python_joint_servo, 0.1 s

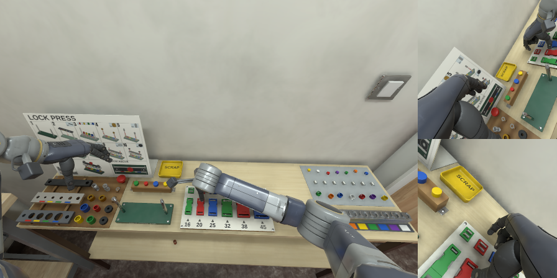R joints 9 47 -79 83 19 -78 61, 479 54 847, -9 -2 -100, 98 17 -9, 46, tips 15 6 124, 15 90 125, 6 44 74, -10 40 66, -22 39 60. L joints 79 50 -45 107 71 -102 -25, 408 367 1044, 0 0 -100, -87 50 0, 96, tips 15 12 123, 21 -106 124, 4 -106 125, -13 -107 122, -28 -104 102. Torso joints 617. Base. Camera 115 6 1482, 71 3 -70, 5 -100 0
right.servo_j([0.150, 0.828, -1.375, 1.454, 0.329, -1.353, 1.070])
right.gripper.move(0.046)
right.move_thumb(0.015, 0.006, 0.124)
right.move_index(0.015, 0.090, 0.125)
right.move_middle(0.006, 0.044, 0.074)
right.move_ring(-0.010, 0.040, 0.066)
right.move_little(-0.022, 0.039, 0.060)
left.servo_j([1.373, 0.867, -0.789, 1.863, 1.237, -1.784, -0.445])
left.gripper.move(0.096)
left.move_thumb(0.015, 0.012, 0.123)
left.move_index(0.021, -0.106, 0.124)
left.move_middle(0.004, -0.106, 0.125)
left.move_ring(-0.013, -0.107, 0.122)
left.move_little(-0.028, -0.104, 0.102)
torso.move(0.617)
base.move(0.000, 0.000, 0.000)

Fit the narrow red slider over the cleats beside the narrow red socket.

right.servo_j([0.205, 0.831, -1.419, 1.513, 0.377, -1.291, 0.938])
right.gripper.move(0.029)
right.move_thumb(0.015, 0.019, 0.124)
right.move_index(0.015, 0.077, 0.125)
right.move_middle(0.007, 0.043, 0.074)
right.move_ring(-0.010, 0.040, 0.065)
right.move_little(-0.021, 0.039, 0.060)
left.servo_j([1.372, 0.870, -0.787, 1.863, 1.239, -1.785, -0.443])
torso.move(0.616)
